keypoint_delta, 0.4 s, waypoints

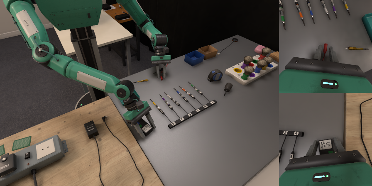R 22 621 372, 46 75 -47, -72 1 -69, 56. L 118 625 744, 4 79 -61, -100 0 -6, 26. Camera 630, -2 72 70, 100 2 0

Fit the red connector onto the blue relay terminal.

R500500500470500473528499528 L499501500527498501476498499
